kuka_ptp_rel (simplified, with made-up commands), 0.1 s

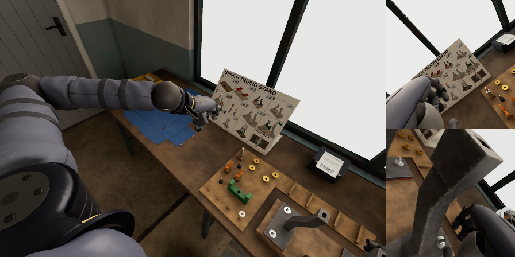R joints 66 76 -106 109 34 -25 50, 454 -345 74, 0 0 -100, 95 31 0, 21, tips 17 22 106, 17 72 108, 6 44 74, -10 41 66, -21 39 59. L joints 84 74 -90 130 47 -53 55, 500 239 298, 20 -6 -98, -95 25 -21, 21, tips 17 -22 106, 17 -72 108, 6 -43 74, -10 -40 66, -21 -39 60. Torso joints 745. Base. Head 34 45. Camera 117 45 708, 58 39 -71, 56 -83 0

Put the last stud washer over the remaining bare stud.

R: PTP_REL {A1 1.62, A2 1.44, A3 1.17, A4 2.47, A5 2.14, A6 -2.83, A7 -0.44}
L: GRIP(20.2)
